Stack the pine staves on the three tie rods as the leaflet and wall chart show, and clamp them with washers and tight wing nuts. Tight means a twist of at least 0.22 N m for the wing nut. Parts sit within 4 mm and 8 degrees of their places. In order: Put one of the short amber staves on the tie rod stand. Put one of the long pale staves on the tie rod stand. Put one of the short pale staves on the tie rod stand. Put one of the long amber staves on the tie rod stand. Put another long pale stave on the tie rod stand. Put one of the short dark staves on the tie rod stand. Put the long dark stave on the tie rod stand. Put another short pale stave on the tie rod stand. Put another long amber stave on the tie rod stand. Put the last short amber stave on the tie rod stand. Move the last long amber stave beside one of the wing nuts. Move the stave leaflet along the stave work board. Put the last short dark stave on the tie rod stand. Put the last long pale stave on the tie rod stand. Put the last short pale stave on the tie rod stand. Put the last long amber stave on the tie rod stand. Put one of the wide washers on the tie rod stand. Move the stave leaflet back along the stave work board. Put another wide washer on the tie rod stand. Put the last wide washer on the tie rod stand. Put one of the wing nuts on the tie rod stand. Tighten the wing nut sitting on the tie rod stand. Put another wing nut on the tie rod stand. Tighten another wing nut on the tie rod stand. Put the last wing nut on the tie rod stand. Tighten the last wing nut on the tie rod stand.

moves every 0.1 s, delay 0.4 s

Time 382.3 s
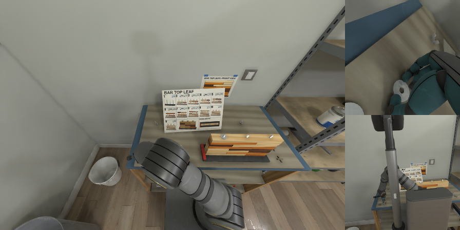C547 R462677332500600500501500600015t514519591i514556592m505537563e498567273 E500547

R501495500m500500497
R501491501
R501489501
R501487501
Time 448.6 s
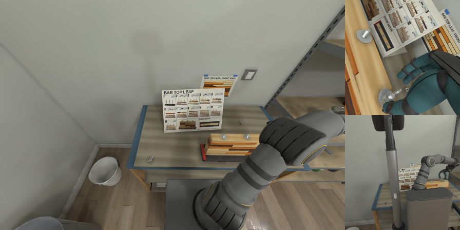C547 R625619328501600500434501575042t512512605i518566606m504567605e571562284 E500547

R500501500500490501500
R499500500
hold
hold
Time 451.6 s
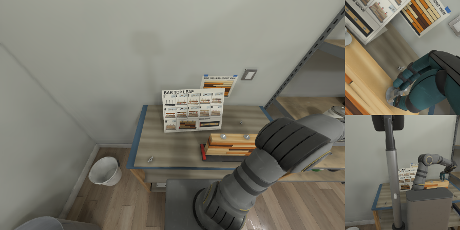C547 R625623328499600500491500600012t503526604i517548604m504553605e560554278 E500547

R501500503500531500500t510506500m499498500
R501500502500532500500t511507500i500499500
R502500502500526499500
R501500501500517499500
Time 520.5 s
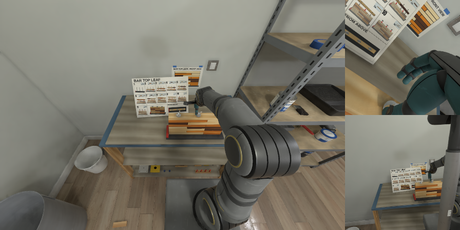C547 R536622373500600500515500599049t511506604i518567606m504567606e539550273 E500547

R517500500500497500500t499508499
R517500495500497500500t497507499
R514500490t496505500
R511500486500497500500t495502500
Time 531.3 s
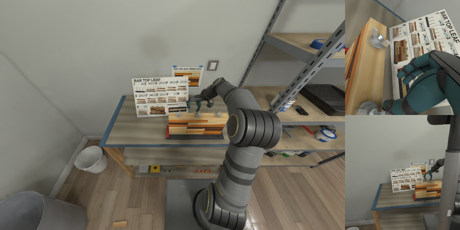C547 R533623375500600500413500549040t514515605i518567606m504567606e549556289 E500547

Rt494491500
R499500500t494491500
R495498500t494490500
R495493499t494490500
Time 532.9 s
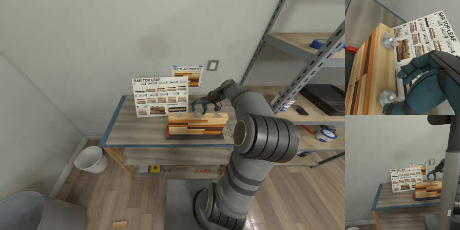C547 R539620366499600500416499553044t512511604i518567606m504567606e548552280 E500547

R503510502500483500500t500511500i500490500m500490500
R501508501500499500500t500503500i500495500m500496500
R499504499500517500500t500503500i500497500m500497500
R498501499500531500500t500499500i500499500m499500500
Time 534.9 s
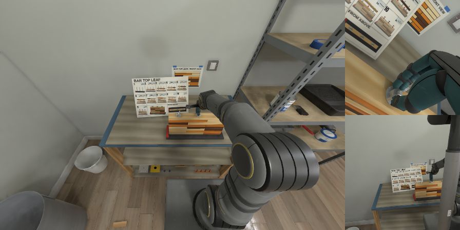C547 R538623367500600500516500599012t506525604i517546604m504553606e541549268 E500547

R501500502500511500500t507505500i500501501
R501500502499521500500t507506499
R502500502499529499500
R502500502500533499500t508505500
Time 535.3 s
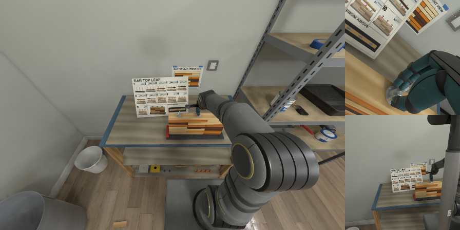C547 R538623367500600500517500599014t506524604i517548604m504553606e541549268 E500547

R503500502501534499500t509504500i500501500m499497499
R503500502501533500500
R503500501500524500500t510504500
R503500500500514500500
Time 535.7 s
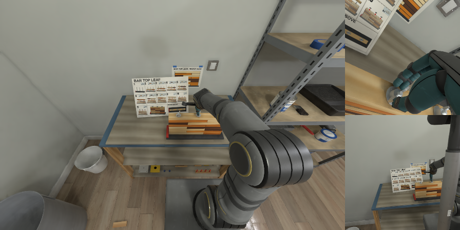C547 R538623368500600499538501592015t504524604i517549605m504554606e541549269 E500547

Rt511505500
R502500499t512506500i500499500
Rt512507500m499496499
hold
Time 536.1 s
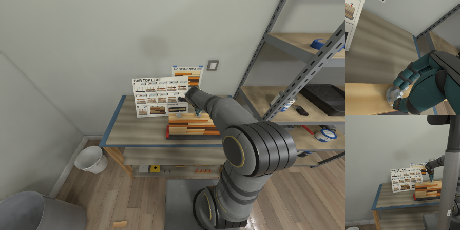C547 R539623368500600500566500575016t501523604i517550605m505554606e540550273 E500547

R502500500499507500500t511507500m499497499
R502500501499518500500t510504500i500502500m499499499
R503500501499529500500t510501501i501505500m499501499
R503500501500535500500t509499501i501506500m498501499
R503500500500530500500t512499501m498501499
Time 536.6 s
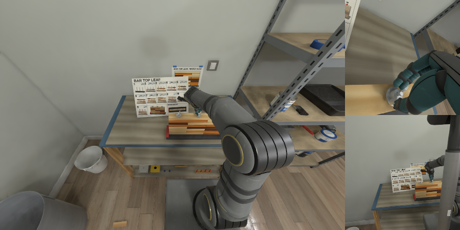C547 R539623368500600501568499573015t501524603i517549605m506554606e539550274 E500547

R503500500500520500500t515499501m497501499
Rt519499502
Rt521499502
Rt524500502m496502500
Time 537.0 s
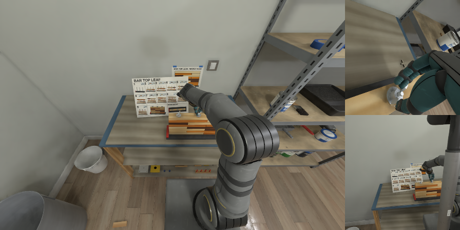C547 R539623369500600500586500551018t498524602i518554605m506555605e538552279 E500547

Rt526500502
Rt527501502
Rt528501501m496501500
Rt529502500m496501500
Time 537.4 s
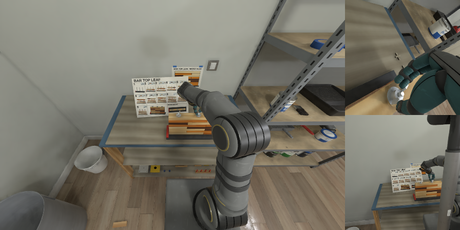C547 R539623369500600500591500541019t498524602i518555605m506555605e537553283 E500547

Rt529503499
Rt529503499m496501500
Rm495501500
R502499501500513500500t528504498
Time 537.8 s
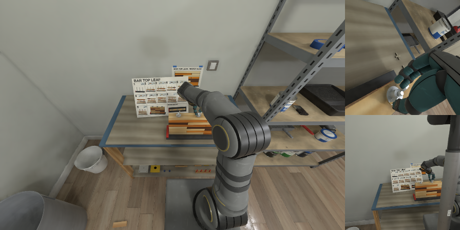C547 R539623369500600500591500542021t503522603i518555605m505555605e537553283 E500547

R502499501499526500500t528505498
R502500501499527500500t528505498
R501500501499519499500t529506497
Rt529507497
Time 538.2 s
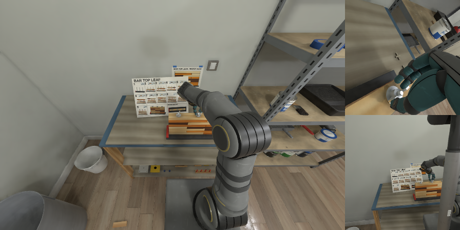C547 R539623369500600500591500542021t506522604i518555605m504556605e537553283 E500547

hold
hold
R502500500500517500500t530508497
R503500500500528500500
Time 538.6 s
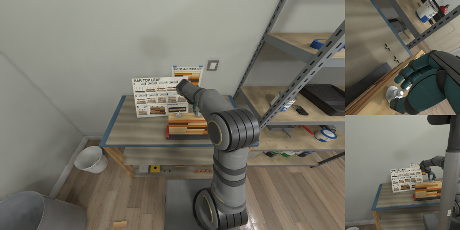C547 R540623369500600500598500520022t506522604i518555605m503556605e535556288 E500547

R503500500499528500500
Rt529509496
Rm497499500
Rt529510496
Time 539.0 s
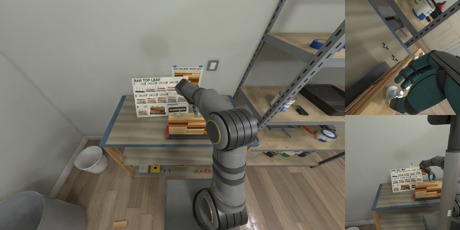C547 R540623369500600501600500508022t507522604i518555605m503557605e535557291 E500547

Rt529511496
hold
Rm496498500
Rt529512496
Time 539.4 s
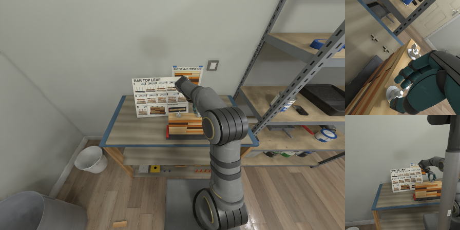C547 R540623369500600500600500496022t506522604i518555605m504557605e534559293 E500547

hold
Rt529512495m496497499
Rt529513495
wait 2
R503500499500516501500
R504500499500527501500t529514494m497496499
R503500499499527500500
Rt529515494
Rm496495498
hold
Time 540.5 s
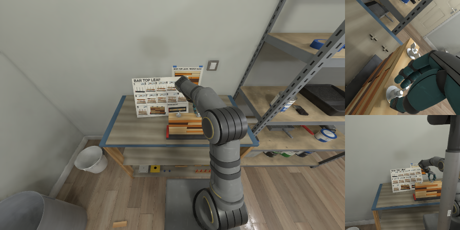C547 R540623369500600501599500485022t506522604i518555605m504557606e534560295 E500547

Rt529516494
R502500499m496494498
R503500499500511501500t529517493
R503500499500523501500m496493498
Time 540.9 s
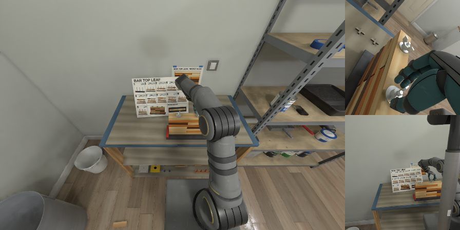C547 R541623369501600500597499474022t506522604i518555605m504557606e533562298 E500547

R503500499499528501500
R503500499499522500500t529518493
Rm496492498
Rm496492497
hold
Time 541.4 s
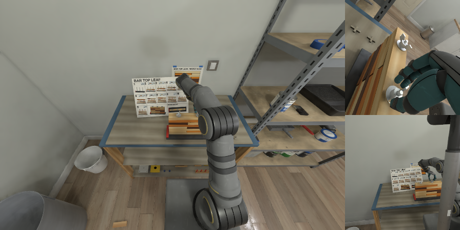C547 R541623369500600501593500463022t506522604i518555605m504557606e533563299 E500547

Rt529519492m496491497
R501500498499503501500t529517493i500503500m496494497
R501500498499493501500t530511494i500509500m495500497
R500500498499480501500t530506495i500511500m494504497
R499499498500462501500t529504495m494506498
R499496499500450501500t527502496m494507499
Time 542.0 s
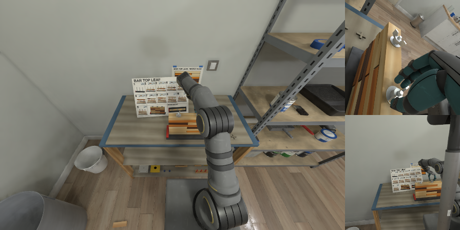C547 R541623369501600500588499453022t506522604i518555605m503557606e532566302 E500547

R499491502500455500500t522501497m497505500
R500488504499466500500t514501497m503503501
R498489501500466500500t490492504m506502502
R498493500500456500500t482490504
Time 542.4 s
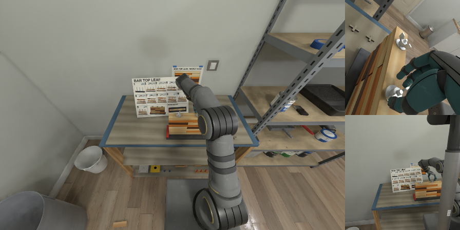C547 R541623368500600500598500480031t518521603i518566605m499563603e534560295 E500547

R498497498500445500500t482492504
R497499498500440500500t489495501
R498500497500439501500t493498500
R498500497500440501500
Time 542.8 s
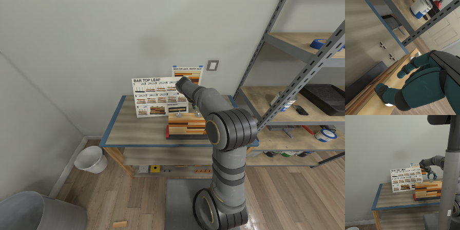C547 R540620368500600500597500525036t530518602i518567605m501567605e536554284 E500547

R499499497500443501500t497500500
R500499498501448501500
R501499499501451501500
R502499499501453500500
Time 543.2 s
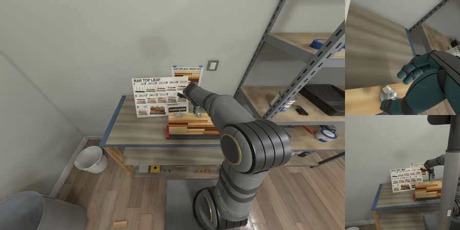C547 R539620368500600499566500575042t516512605i518567605m503567605e539550273 E500547

R502498499501453500500
R501498499501449501500
R501499499500444501500
R501499499500440502500
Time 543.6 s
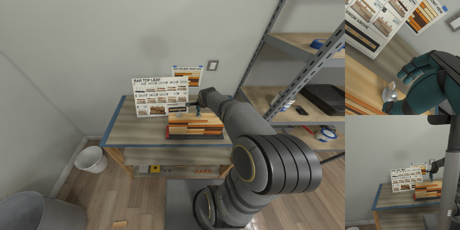C547 R538620366500600499503501600042t513512604i518567605m503567605e542549266 E500547

R501499499500438502500
R502499499500438502500
R503500499500438501500
R504500499499438501500
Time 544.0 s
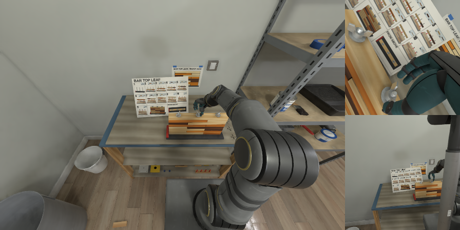C547 R539620366502600499447501585042t513512604i518567605m503567605e544550273 E500547

R504501499499438501500
R504501500499439501500
R504501501499440501500
R503500501500455500500
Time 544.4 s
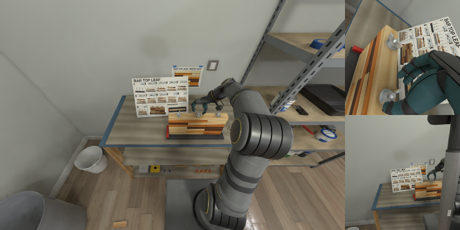C547 R539619365501600501404501530042t513512604i518567605m503567605e548556288 E500547

R502500500500474500500
hold
hold
hold
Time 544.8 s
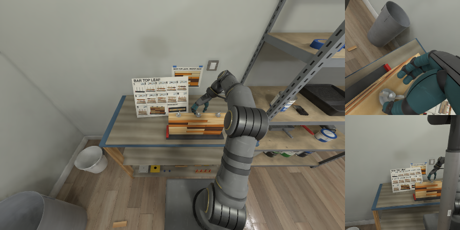C547 R540620365500600500405500468042t513512604i518567605m503567605e551564300 E500547

hold
hold
hold
R499499500
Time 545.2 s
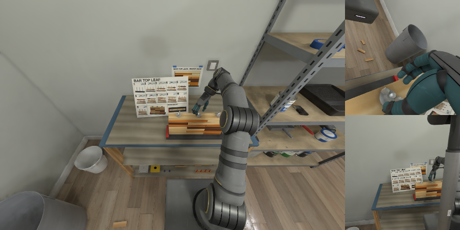C547 R541620365500600500415500448042t513512604i518567605m503567605e551568304 E500547

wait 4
R500504501500501500500t500504500i500496500m500495500
R500508502500502500500t500510500i500490500m500490500
R500510502t500512500i500488500m500488500
R500509502500504500500t500511500i500489500m500489500
R500506500500514500500t500503499i499498499m500498499
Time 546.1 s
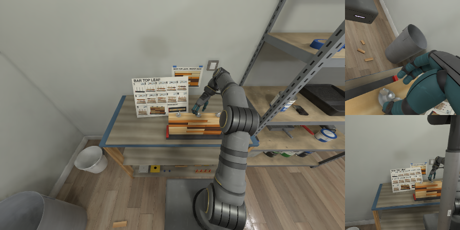C547 R540620365500600500415500448042t513512604i518567605m503567605e551568304 E500547

R500503498500526500500t501513496i499492498m500495498
R500500497500535500500t500502500i500498500m500498500
R499499498500539500500t500505499i500497500m500497500
R498499499500540500500t502513495i500492497m501496498
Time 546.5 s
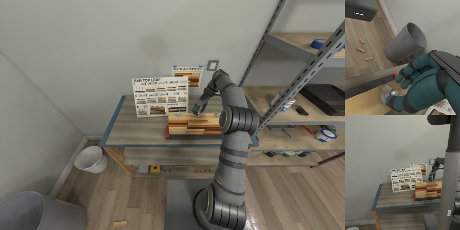C547 R540623366500600500413500451018t513524605i518554605m503554605e551568304 E500547

R498499500500540500500t504523490i499486494m501493497
R497499500500540500500t504517493i499491497m500496498
R496499500500540500500t505512496i500498500m500494498
R496500501500541500500m499493498
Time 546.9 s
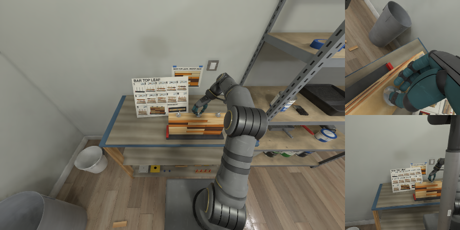C547 R540623365500600500402500481012t512527604i518551605m503552605e551563298 E500547

R497500502500541501500t508508498i500503501m499493498
R498500503500541501500t508503500i500505502m499495499
R499501504500539500500t510499502i500507503m499497499
R500501504501529500500
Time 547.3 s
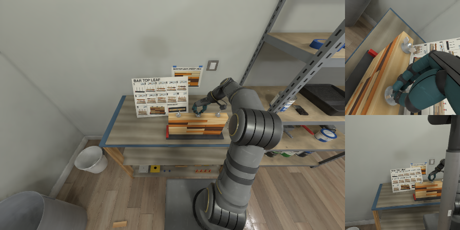C547 R539623365501600500405501532003t506532602i517541601m505553605e548555286 E500547

Rt513499502i501504501
Rt515498502m498499499
Rt515497503i500502500
Rt515496504i500502501
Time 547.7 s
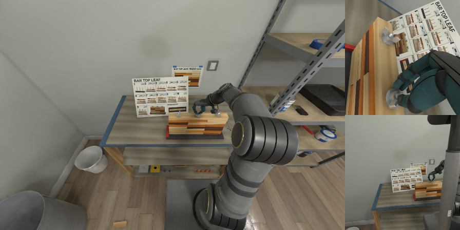C547 R538623366500600499425500566005t500531601i517546603m505552606e546551279 E500547

Rt516498503i500501500
R503501503500509500500t513498503m499499499
R502501503500522500500t515495503i500502500m499501499
R501501503500527500500t515493504i500504501m499504500
R501500503501521500500t516492504i500505501m498505500
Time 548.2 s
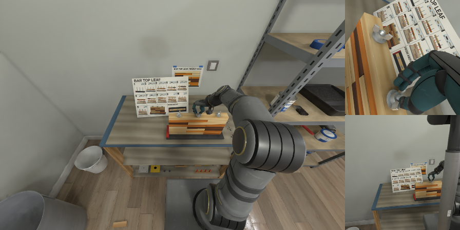C547 R538623366500600500434500575008t497531600i518551605m506551605e545551275 E500547

R503500502t520491505m498506501
Rt524489506i500502500m497507502
Rt528488506m496508502
Rt531487506m496509502
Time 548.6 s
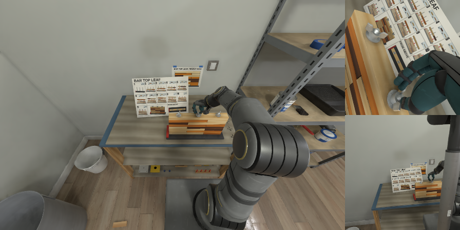C547 R537623366500600500447500585008t494531600i518552605m507550604e544550273 E500547

R504499502500502500500t534486505i500502500m495511502
R506499502500493500500t537479504i500507500m494517502
R507499502500480500500t538471503i500513500m493524501
R508498501500462500500t538464502i500514500m492529501
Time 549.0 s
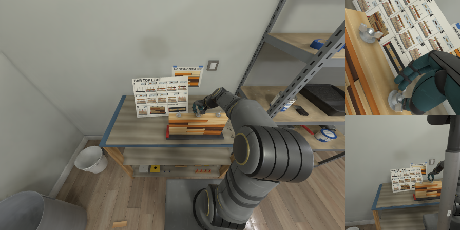C547 R537623366500600500453500588009t493532599i518555605m507550604e543550271 E500547

R508497501501451500500t538461501m491531501
R507493500501460500500t536460499m490532500
R504492495t523468494m500504500
R501490496t509487496m505492501
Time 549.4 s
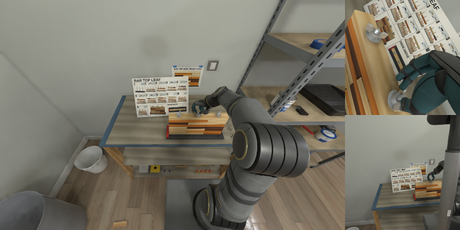C547 R538623366500600499439501580016t496530599i518564605m506553602e544550273 E500547

R500493499t488510504m505488502
Rt483515506m503492501
Rt485515504
Rt493510501
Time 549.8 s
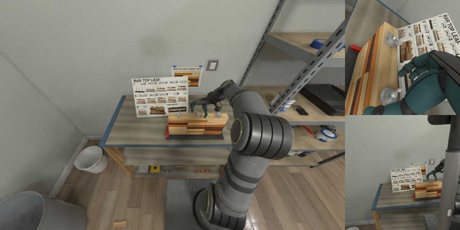C547 R539621365500600500412500548073t532490599i518570605m499581604e547553282 E500547

Rt495506500
R500493500500502500500
R500482500500505500500
R500471498500510500500
